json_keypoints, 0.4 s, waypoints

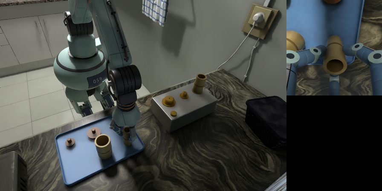R 519 -205 915, -1 0 -100, 76 65 -1, 29, tips 0 -22 146, 21 12 146, -19 11 146. Camera 806 -469 1453, -47 58 -67, 75 66 3
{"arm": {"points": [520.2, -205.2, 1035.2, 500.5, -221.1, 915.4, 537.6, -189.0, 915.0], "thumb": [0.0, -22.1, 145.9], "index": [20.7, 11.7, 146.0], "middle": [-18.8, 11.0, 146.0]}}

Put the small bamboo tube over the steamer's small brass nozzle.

{"arm": {"points": [520.1, -206.0, 1060.2, 506.1, -216.3, 940.3, 531.7, -193.9, 940.2], "thumb": [0.0, -7.1, 138.9], "index": [0.2, 0.3, 134.6], "middle": [1.6, -0.5, 134.6]}}
